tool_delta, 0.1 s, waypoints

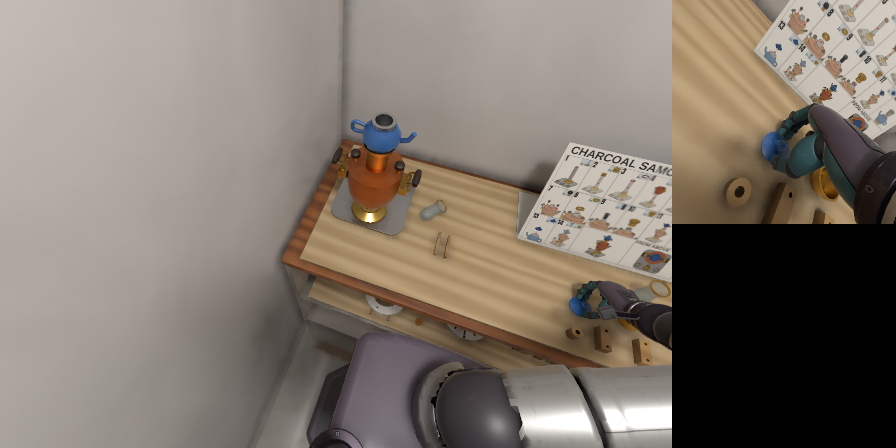R 660 815 238, 0 100 0, 21 1 98, 33, tips 15 23 124, 23 71 126, 6 71 125, -10 40 66, -21 39 60. Base. Camera 857, 0 86 51, 100 0 0

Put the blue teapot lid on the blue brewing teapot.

R499500499500500500494t500505500i500493500m500495500r500500499l500500500 B500500500
